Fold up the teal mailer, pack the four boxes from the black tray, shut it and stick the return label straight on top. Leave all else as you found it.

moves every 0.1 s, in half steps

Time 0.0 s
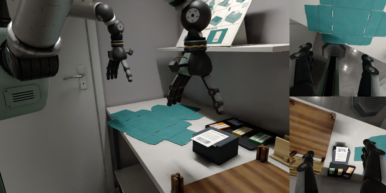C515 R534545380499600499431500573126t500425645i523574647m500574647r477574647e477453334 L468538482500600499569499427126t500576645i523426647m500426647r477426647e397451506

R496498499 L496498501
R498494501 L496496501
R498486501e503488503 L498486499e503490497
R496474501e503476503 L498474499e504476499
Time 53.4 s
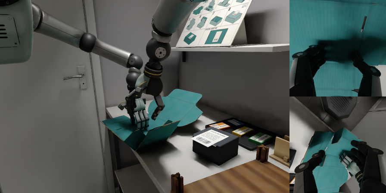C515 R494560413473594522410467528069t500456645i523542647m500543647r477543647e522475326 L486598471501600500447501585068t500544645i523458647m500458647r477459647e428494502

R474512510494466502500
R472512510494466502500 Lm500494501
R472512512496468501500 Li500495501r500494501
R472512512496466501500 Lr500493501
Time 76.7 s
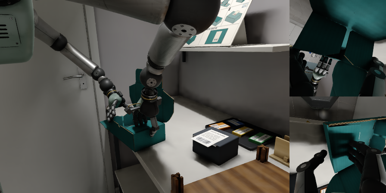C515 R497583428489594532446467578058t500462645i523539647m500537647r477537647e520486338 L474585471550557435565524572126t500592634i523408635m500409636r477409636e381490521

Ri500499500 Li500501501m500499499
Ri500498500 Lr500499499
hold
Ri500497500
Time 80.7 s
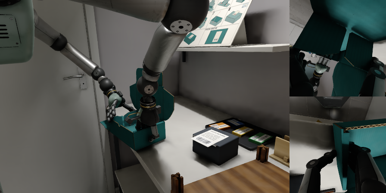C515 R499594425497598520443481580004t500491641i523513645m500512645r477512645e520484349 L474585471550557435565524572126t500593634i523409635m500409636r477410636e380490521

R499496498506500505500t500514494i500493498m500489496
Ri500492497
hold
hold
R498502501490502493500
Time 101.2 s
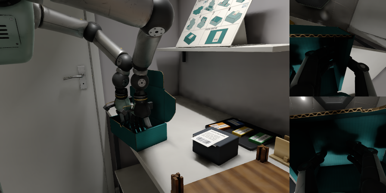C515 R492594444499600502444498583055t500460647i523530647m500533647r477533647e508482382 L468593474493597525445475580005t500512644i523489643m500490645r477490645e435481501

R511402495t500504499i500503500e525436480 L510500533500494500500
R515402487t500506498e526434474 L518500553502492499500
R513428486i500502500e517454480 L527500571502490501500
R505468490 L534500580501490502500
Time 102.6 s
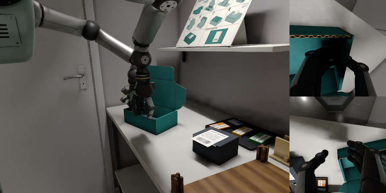C515 R495574442498600503444497583050t500465645i523533647m500533647r477533647e514469376 L481593504491597524435476572005t500512644i523489644m500490645r477490645e432479504

L494500495
hold
hold
hold
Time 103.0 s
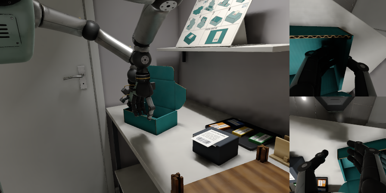C515 R495574442498600503444497583050t500465645i523533647m500533647r477533647e514469376 L480593503491597524435476572005t500512644i523488644m500490645r477491645e432479504

R536494508510494497500 Lt500486494i500504499m500506498r500506498
R574488518517490495500 L497498497t500497499i500501500m500501500r500502500
R589486518521488494500 L497496497t500501500i500499500m500499500r500499500
R585488519521488494500 L499496498
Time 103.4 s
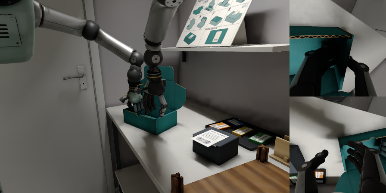C515 R511572446501599515438489578050t500465645i523533647m500533647r477533647e517467370 L480593503490597524435476572008t500514645i523488644m500489645r477490646e431479504

R587486520523488493500e515492464 L498496501495498497500t500500499i500499500m500499500r500499500
R578486519521488492500 L498496501491498492500t500500499i500499500m500499500r500499500
R548490509513492494500 L494494502488498489500t500503499i500496500m500496500r500496500
R511496501 L494492502486498487500t500509499i500490501m500491500r500489500e466490527
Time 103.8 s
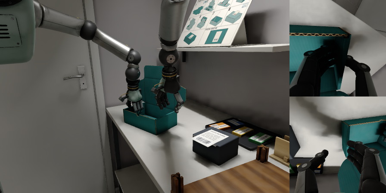C515 R524570449503596526432483571050t500465645i523533647m500533647r477533647e519466364 L480593503496598517432485572012t500516644i523485644m500486645r477487646e427478508

L496492501485498486500t500513500i500486502m500488501r500485500
R498500499 L496490501485498486500t500514501i500484502m500486501r500485501
L496468501486500487500
L496442501486502487500i500494501m500493501
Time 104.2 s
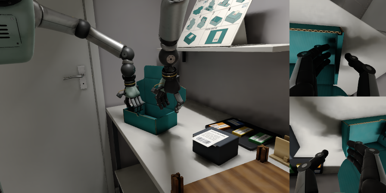C515 R524570450504596526432483571050t500465645i523533647m500533647r477533647e519466363 L480587504506600506431499573039t500529645i523470646m500472646r477472646e417475515

L493428504486502487500
L486432510486500487500t500502500i500501500
L478462525484500494500r500499500
L475492534479500500500e470494511
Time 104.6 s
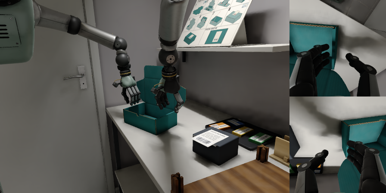C515 R524570449504596526432483571050t500465645i523533647m500533647r477533647e519466363 L476576508512599495432512572043t500531645i523469646m500470647r477471646e404469521

L484504523486500502500i500501500
hold
L499498498
hold
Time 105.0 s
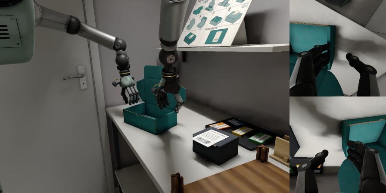C515 R524570450504596526432483571050t500465645i523533647m500533647r477533647e519466363 L475577510511599490432515572044t500531645i523470646m500470647r477470646e402469522

hold
hold
hold
R499498498
L499498498
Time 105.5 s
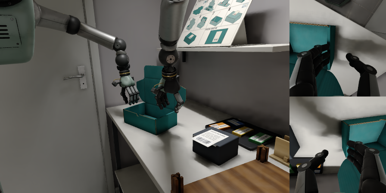C515 R524570450504596526432483571050t500465645i523533647m500533647r477533647e519466363 L475577510511599491432515572044t500531645i523470646m500470647r477470646e402469522

hold
hold
L499506496
L501514496500498500500
L501518496
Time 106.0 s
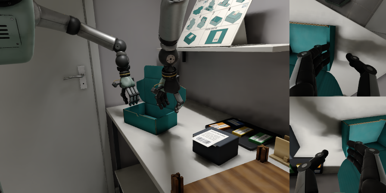C515 R524570450504596526432483571050t500465645i523533647m500533647r477533647e519466363 L475578510512599490432515572044t500531645i523470646m500470647r477470646e403470522

L499518498
L498520499
L496524499
hold
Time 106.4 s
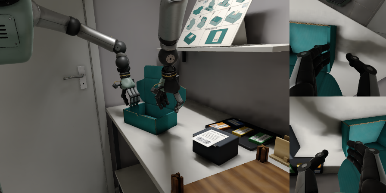C515 R524569449504596527432483571050t500465645i523533647m500533647r477533647e519466363 L476580510513599490432516571043t500531645i523471645m500471646r477471646e403471522

Li500499502m500498501
Li500498502r500499501
Lm500498502
L496518499i500498503
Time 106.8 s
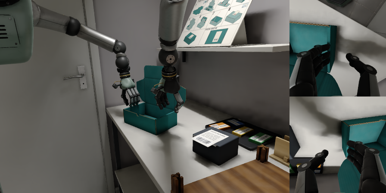C515 R524570449504596526432483571050t500465645i523533647m500533647r477533647e519466364 L476580510513598489432517571043t500531645i523471645m500471646r477471646e402471522

L496502499m500497502r500499501
L492482500
L473462500m500499501
L453448497i500500499m500501499
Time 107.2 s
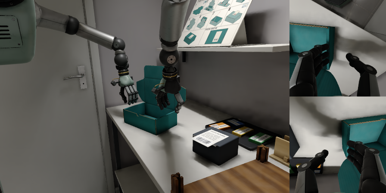C515 R525570450503596526432483571050t500465645i523533647m500533647r477533647e519466363 L472575510512599490431515571045t500531645i523469648m500468648r477469647e399469523

L463464496i500501499
L484484496i500501499
L499498498
hold
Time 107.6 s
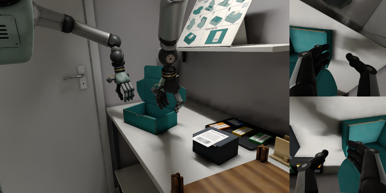C515 R524570450504596526432483571050t500465645i523533647m500533647r477533647e519466363 L469572510512599491431515571044t500531645i523470647m500470646r477469647e395467524

L501500498
hold
hold
L497496497
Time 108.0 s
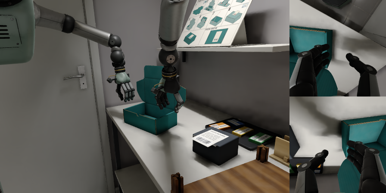C515 R524570450504596526432483571050t500465645i523533647m500533647r477533647e519466363 L469572510512599491431515571044t500531645i523470647m500470646r477469647e395467524

hold
hold
hold
hold
R499498496 L501498496
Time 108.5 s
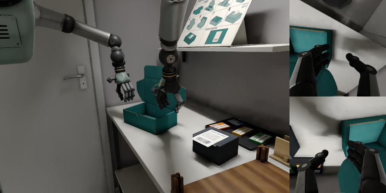C515 R524570450504596526432483571050t500465645i523533647m500533647r477533647e519466363 L469572510512599491431515571044t500531645i523470647m500470646r477469647e395467524

R500498492500502500500 L502498493500502500500 B501500502
R502498485 L505498490 B501499505
R503500482500504500500 L509498489500504500500 B502499508
R503500476500504500500 L514498485500504500500 B503499511
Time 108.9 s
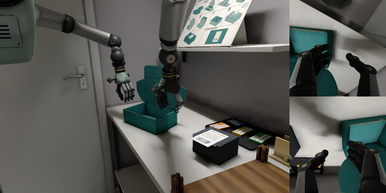C515 R524570449504596526432483572050t500465645i523533647m500533647r477533647e521466363 L469572510511599490432515571044t500531645i523470647m500470646r477469647e395467524

R504498472500506500500 L516498483500504500500e527496494 B504499513
R506498469500506500500 L517500480500506500500 B504499515
R504500465500506500500 L520498477502508499500 B504499517
R505500461500508500500 L522498475500508500500 B505498518
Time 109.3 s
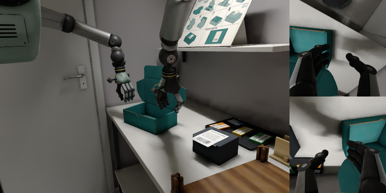C515 R524570450504596526432483572050t500465645i523533647m500533647r477533647e525466364 L469572510511599491431515571044t500531645i523470647m500470646r477469647e395466523

R507498458500508500500 L523496472500508500500 B505498520
R508498456500508500500 L525498472500508500500 B505498521
R507498454500508500500 L528498473500508500500 B506498522
R507498454500508500500 L528498473500508500500 B506498523
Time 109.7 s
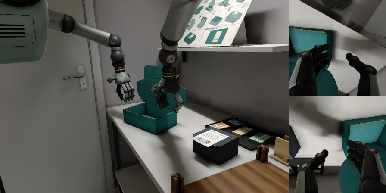C515 R524570449504596526432483572050t500465645i523533647m500533647r477533647e531466364 L469572510511599490431515571044t500531645i523470647m500470646r477469647e395467522

R510500455500510500500e508494464 L527498471500510500500 B506498523
R507500454500510500500 L526498469500510500500 B506498523
R508498456500508500500 L527498471502508499500 B506498522
R508498456500508500500 L526498474502508499500e533500490 B506498521
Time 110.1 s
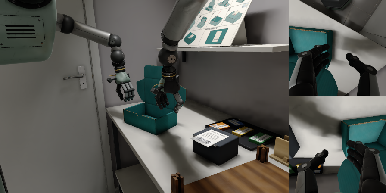C515 R524570450504596526432483572050t500465645i523533647m500533647r477533647e536465366 L469572510511599490431515571044t500531645i523470647m500470646r477469647e394468521

R507498458500508500500 L524498474500508500500e533496490 B505498520
R508498462500508500500 L522498477500508500500 B505499519
R506498465500508500500 L520498477499508498500 B505499518
R503498468500506500500 L519498480499506498500 B504499516
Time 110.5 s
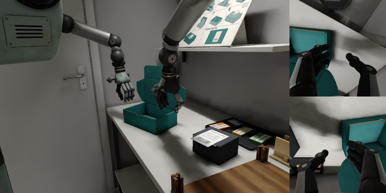C515 R524570450504596527433483572050t500465645i523533647m500533647r477533647e541465367 L469572510511599491432515571044t500531645i523470647m500470646r477469647e394467521

R502500472500504500500 L516500483500504500500 B503498514
R503500476500504500500 L513498486500504500500 B503499512
R503498482500504500500 L509498489500504500500 B503499509
R500498487 L506498492 B502499506
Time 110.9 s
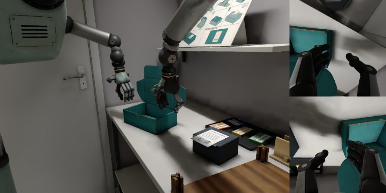C515 R524570450504596526432483571050t500465645i523533647m500533647r477533647e543465368 L469572510511599491431515571044t500531645i523470647m500470646r477469647e394468520

R498498494 B501500503
R499498496 L499498496
hold
hold
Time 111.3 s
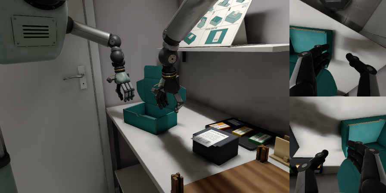C515 R524570450504596526432483571050t500465645i523533647m500533647r477533647e544465368 L469572510511599490431515571044t500531645i523470647m500470646r477469647e394468520

hold
hold
L499496498
R498496499e500506500 Le502506499
Re501512498 Le498514501
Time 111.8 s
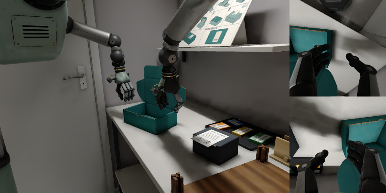C515 R524570450504596526432483571050t500465645i523533647m500533647r477533647e544465368 L469572510512599490431515571044t500531645i523470647m500470646r477469647e394468520

Re501516498 Le499516502
Re501516498 Le501516502
Re499516498 Le498516501
Re500514500 L498498501e500512500
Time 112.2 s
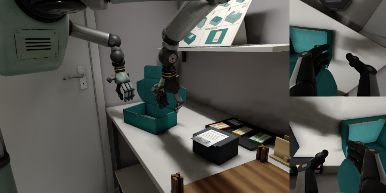C515 R524570450504596526432483571050t500465645i523533647m500533647r477533647e544469367 L469572510512599491431515571044t500531645i523470647m500470646r477469647e392472521

R498500499 Le502514501
L499500498
L498500499
hold
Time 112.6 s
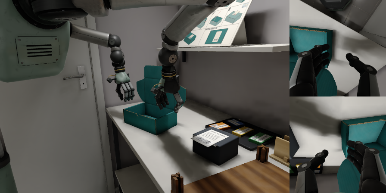C515 R524570450504596526432483571050t500465645i523533647m500533647r477533647e544470366 L469572510512599490431515571044t500531645i523470647m500470646r477469647e392473521

hold
hold
R533510484504512493500t500498500i500502500m500502500r500501500 L499490502502514499500t500499500i500502499m500501500r500502499
R566522470508524485500i500503500r500502500 L500480506503530497500t500495500i500506499m500505500r500506499
R579528462511528482500t500498500m500502500 L500474506503534497500r500506500
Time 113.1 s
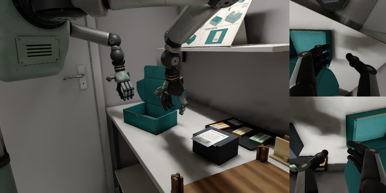C515 R531572447511595528438485577052t500464645i523534647m500534647r477534647e544472362 L469570511512599490439515578042t500531645i523472646m500471646r477471646e392471521

R582524466512526484500 L498476507503534497500t500495500m500505500
R588518474510524485500 L498476507503534497500t500495500i500504500m500505500r500504500
R596508486508520485500e500508477 L498476509503536497500t500495500i500504500m500505500r500504500
R597502497507516490500e501498489 L498476509503534497500t500495499i500502500m500503500r500503500
